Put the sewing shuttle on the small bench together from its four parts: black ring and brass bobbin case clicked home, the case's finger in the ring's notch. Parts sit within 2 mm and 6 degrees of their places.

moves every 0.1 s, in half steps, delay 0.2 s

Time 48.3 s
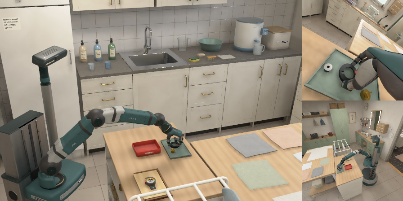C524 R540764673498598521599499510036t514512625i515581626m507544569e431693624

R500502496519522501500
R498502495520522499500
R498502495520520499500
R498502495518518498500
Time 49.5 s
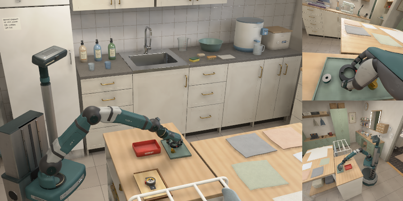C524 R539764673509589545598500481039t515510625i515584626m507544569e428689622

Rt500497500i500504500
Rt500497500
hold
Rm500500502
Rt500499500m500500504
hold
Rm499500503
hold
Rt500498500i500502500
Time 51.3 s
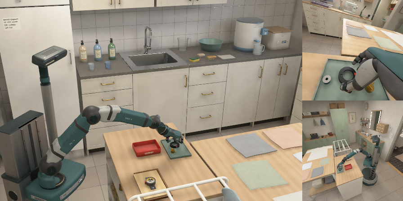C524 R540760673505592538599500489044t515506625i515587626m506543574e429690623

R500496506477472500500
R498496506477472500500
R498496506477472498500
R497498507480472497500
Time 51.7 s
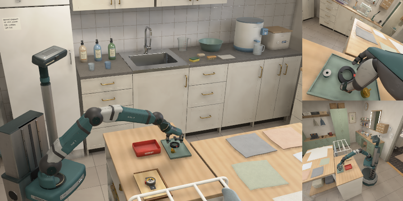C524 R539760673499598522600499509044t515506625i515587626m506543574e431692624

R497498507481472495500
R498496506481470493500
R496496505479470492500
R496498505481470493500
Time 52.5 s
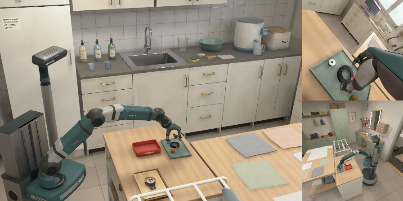C524 R538759674504600493587500549044t515506625i515587626m506543574e432694627

R494498504483470487500
R494498504484472485500
R494498504484472485500
R493498502483472483500
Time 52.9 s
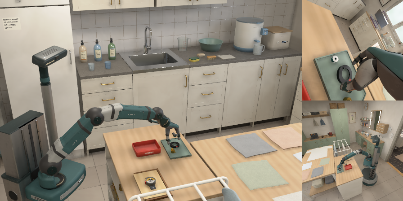C524 R538758675516597482575500566044t515506625i515587626m506543574e430693627

R493500502485476484500
R496500500492484488500
hold
R500500500
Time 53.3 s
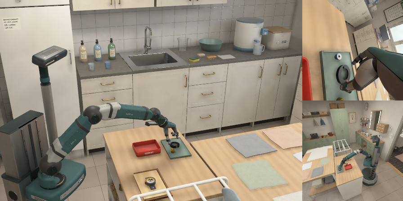C524 R537758675531592476562500578044t515506625i515587626m506543574e427690626

hold
hold
hold
R505514498
R509528493500502500500
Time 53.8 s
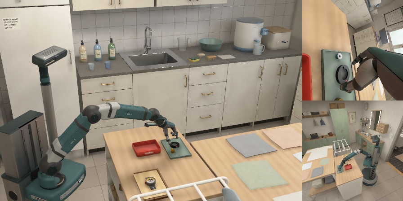C524 R537758675532592476561499579044t515506625i515587626m506543574e427690626

R512532492
R508524495
R503512497
hold
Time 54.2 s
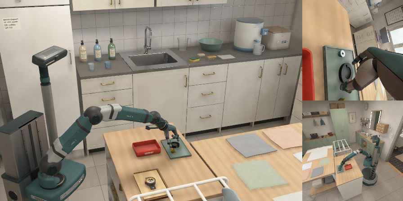C524 R539763674532592476562500579044t515506625i515587626m506543574e429692627

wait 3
Rt500503500i500497500
hold
Rt500503500
Rt500503500i500497500
Ri500496500
Rt500503500
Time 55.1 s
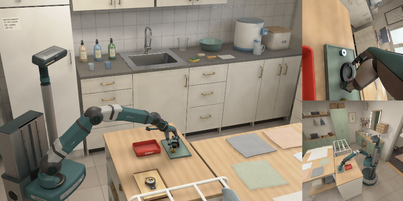C524 R539764674532592476562500579038t515510625i515582626m506543574e429692627

Rt500503500i500496500
Rt501500500i500499500
R500500500501502503500t501502500i501497500m500500498
R503500499504508506500m500500497
R503500497509516510500t500504500i501496500m500500497
R503498497512520513500m500500497
R503498497512520513500m500500497
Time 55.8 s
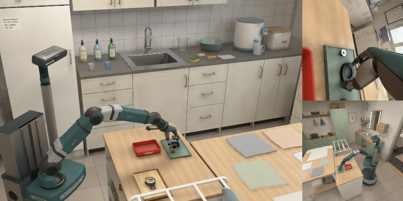C524 R539764674528593476565500576037t515511625i515581626m506544572e430693627

R503498499512522513500
R503500499515522512500i500496499
R503500497515524512500
R503498497515524510500
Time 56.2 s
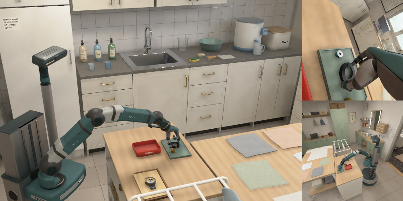C524 R539764674515597483577500564037t515511625i516581626m506544569e432695627

R503498497517526511500
R501500496517528511500
R502500494520530510500
R502500494520530510500
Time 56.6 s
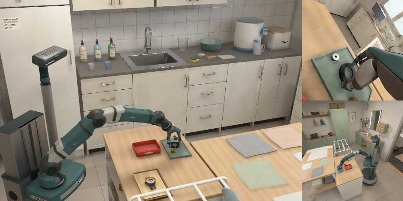C524 R540764673504600493588500548036t515511625i515581625m506544569e433696627

R501500496521530508500
R501500496521530508500
R500500496521530506500
R500500494522530504500
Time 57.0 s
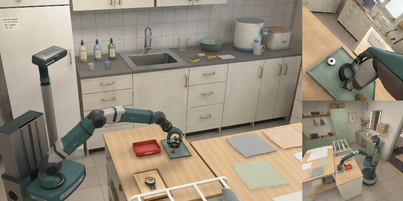C524 R540764673499600505595499531036t515511625i515581625m506544569e433696626

R500500496523530502500
R500500496525530503500
R498502495523528502500
R498502495523526500500
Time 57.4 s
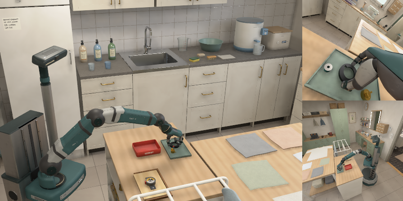C524 R540764673499598522600499509036t515511625i515581625m506544569e431693624

R498502495524526498500t502504499
R498502495524524498500
R498500495522522498500
R498502495522520498500
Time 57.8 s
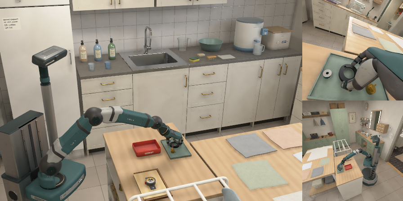C524 R539764673505592539599500488036t516511624i515581625m506544569e429690623

R498502495521520495500
R498502495522518493500
R497502497522516493500
R497502497522516493500t499504500
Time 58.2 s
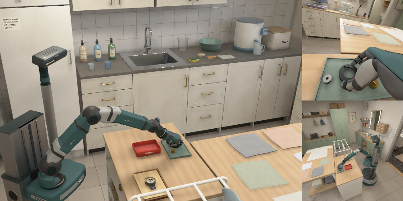C524 R539764672515584552597499474036t516511624i515581625m506544569e427688622

R499500497514510497500
hold
hold
hold
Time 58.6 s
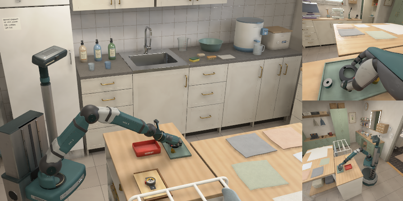C524 R539764672521578559594500467036t515511624i515581625m506544569e426687621

Rt500502500i500498500
Rt501500500i500500501
Rt500498500i500502500
Rt500496500i500504500
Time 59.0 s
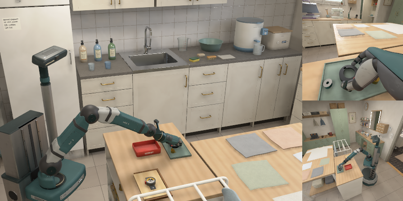C524 R539764672521578559594500467037t515511624i515581625m506544569e426687621

hold
Rt500498500i500503500m500500501
Rm500500503
Rt500501500m500500504
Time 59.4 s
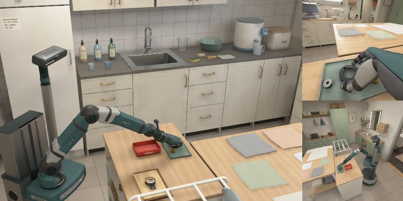C524 R539764672521578559594500467043t515507624i515585625m506543569e426687621

Rm500500504
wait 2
Rt500505500i500495500m500500501
hold
Rt500505500i500495500
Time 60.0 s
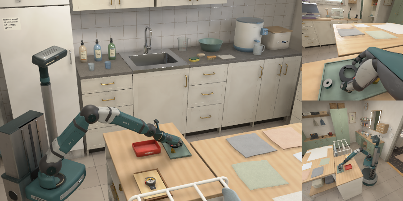C524 R539764672521578559594500467040t515509624i515585625m506543574e426687621

Rt500499500i500499500
Rt500503500i500496500m500500499
Rm500500497
R499500502496496500500t500504500i500496500
R499500502488492504500t500505500i500496500m500500497
R499498504483488506500m500500497
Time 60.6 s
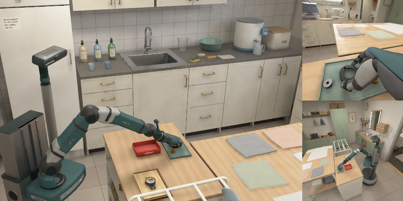C524 R539764672520579558595500468036t515511624i515581625m506543572e426687621

R501498503481486506500t500504500
R501498503484488503500
hold
R500500500497498501500
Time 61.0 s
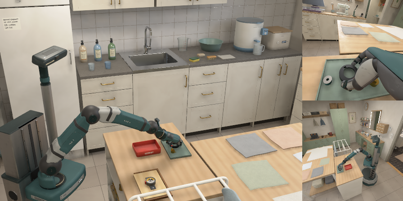C524 R539764673513586550597500476036t516512624i515581626m506543569e427688622

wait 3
Rt499502500i500498500
Rt500499500i500499500
Rt500498500i500502500
Rt500496500i500504500
hold
Rt500498500m500500501
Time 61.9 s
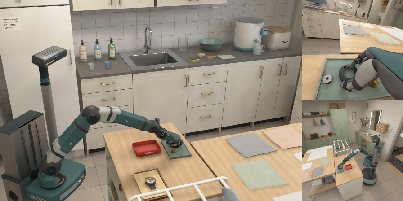C524 R539764673512586549597500477040t516509624i515584626m506543569e427688622

Rm500500503
Rm500500504
Rm500500504
hold
Rt499500500
hold
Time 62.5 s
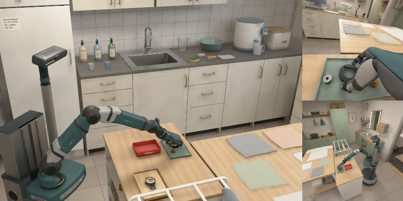C524 R539764673512586549597500477042t515507624i515585626m506543574e427688622

hold
Rt500505500i500496500
hold
Ri500496500
Rt500499500i500495500
Rt500501500i500498500
Rt500505500i500495500m500500498
R500496500t501507500m500500497
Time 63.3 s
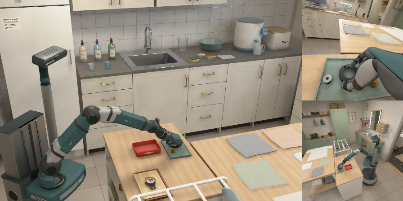C524 R539764673512586549597500477037t515510624i515581626m506543574e427688622

R500492500t501508500i501495500m500500497
R498482495i501494499m500500497
R493472489t500507499m500500497
R488464474500504500500m500500497
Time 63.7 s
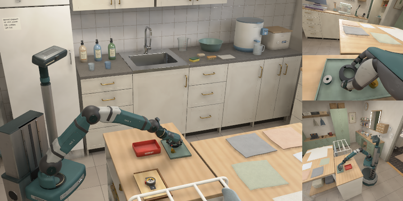C524 R539763672512586549597500477035t515512625i515581626m506543570e427688622

R481462454500506500500m500500497
R473464434498508499500
R465468416498510499500t500506500m500501498
R459474404498512499500
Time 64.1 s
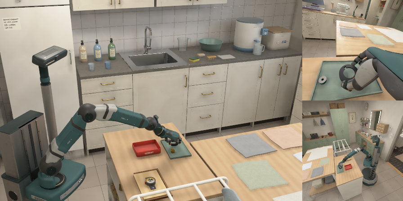C524 R535756664514586548596499473035t515512624i515581625m506543567e421682617

R457478398497512501500
R456482396497514501500
R456486394497514501500
R455488393497514501500
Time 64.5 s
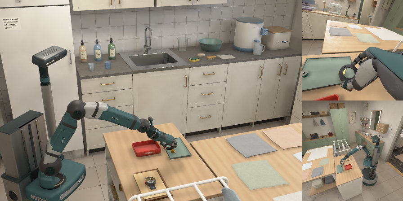C524 R527751644519587546594499465036t515512624i515580625m506544566e409674609

R455490391497516501500
R455494391497518501500
R456498390497518501500
R456500390496518500500
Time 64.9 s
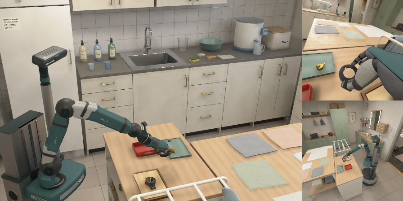C524 R518749622524587542589498454036t515512624i515580625m506544566e398669604

R455502391496518500500
R458504397497518503500
R461508404497518503500
R468510415497516501500
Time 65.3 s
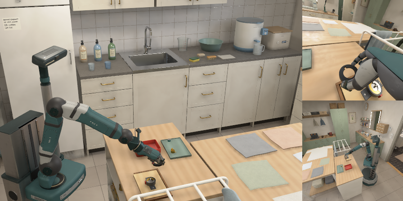C524 R509749601529588537582497443036t515512624i515580625m506544566e389667600

R472514426498514499500
R478516440497512501500
R482522457499508502500
R489520472500506500500
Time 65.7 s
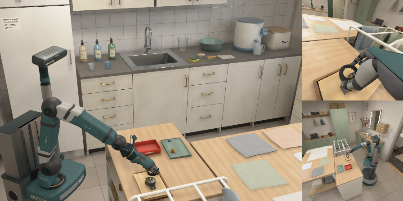C524 R503752586532589533576497435036t515512624i515580625m506544566e386666599

hold
hold
hold
hold
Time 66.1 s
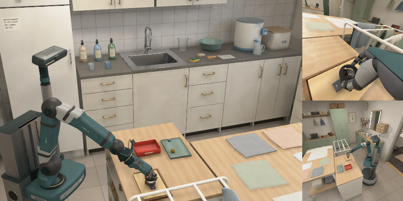C524 R502755583533589532574497433036t515512624i515580625m506544566e386666599

hold
R501504498498500499500
R501508498
R501512498
R500510500
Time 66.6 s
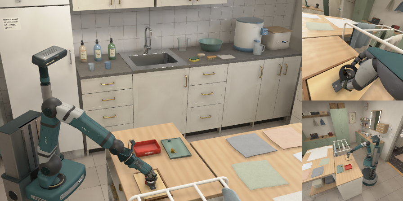C524 R502756583533589532574496433036t515512624i515580625m506544566e387666599

R500508500
R500506500t502507500
R503506499
R503504499
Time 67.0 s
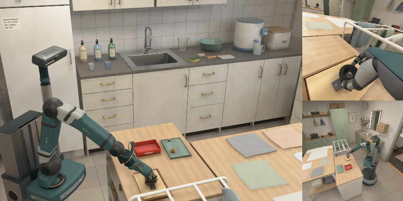C524 R502757583533589532574496433036t516512625i515580625m506544566e388667598

R502502501
R499502504t499506500
R497502503
R494502500498500499500
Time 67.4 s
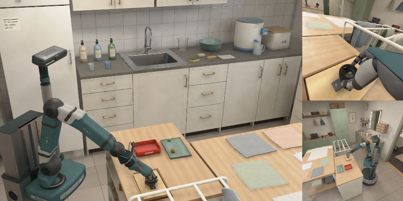C524 R502758583533589532575496433036t516512625i515581625m506544566e388667598

R497502497
R500500496
R503500497
R503500499
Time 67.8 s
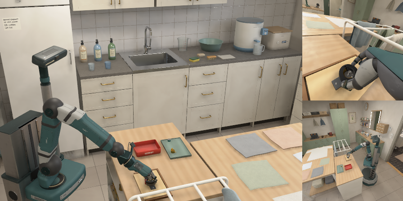C524 R502758583533589531575496434036t515512625i515580625m506544566e388667598

R502502501
R500504500
hold
hold
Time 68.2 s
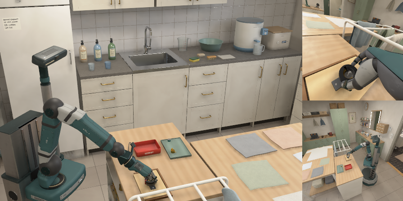C524 R502759583533589531575496434036t515511625i515580625m506544566e388667598

hold
Rt500503500i500497500
R500502500500500500500t499500500i500499500
Rt500498500i500502500
Rt500496500i500504500
hold
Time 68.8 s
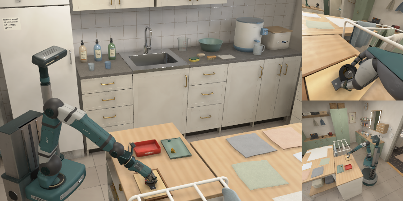C524 R502759583533589531575496434037t515510625i515581625m506544566e388667598

Rt500498500i500503500m500500501
Ri500502500m500499504
Rm500500506
Rm500500506
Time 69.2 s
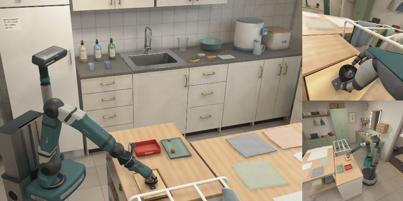C524 R502759583533589531575496434042t515507625i515585625m506544567e388667598

Rm500500504
Rm500500503
hold
Rm500500501
R500496500t500498499i500503500
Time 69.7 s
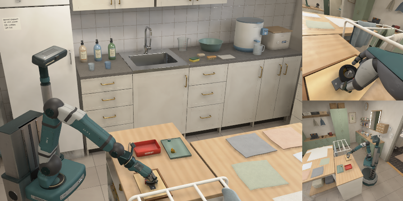C524 R502759583533589531575496434043t515507625i515585625m506544574e388667598

R500490500
R500484500t500498500
R500482500
R500482500498498506500
R502484501495492513500
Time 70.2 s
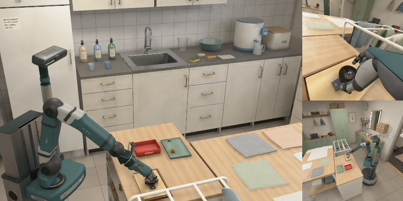C524 R502756583533589531575496434046t515505624i515588625m506544574e387666598

R504490501494490515500
R502496501
hold
hold
